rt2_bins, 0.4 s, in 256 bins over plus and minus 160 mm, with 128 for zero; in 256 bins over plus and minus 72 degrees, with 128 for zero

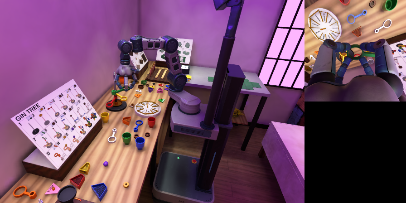R 487 108 273, 0 0 -100, 92 40 0, 44, tips 0 -31 156, 32 0 156, 0 32 157, -32 0 156. Base. Camera 90 1104 802, 18 -84 -51, -97 -24 4

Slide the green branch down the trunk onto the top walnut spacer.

0 155 55 152 128 128 105 208 128 128 128 128 128 128 128 128 128 128 128 128 128 128 128
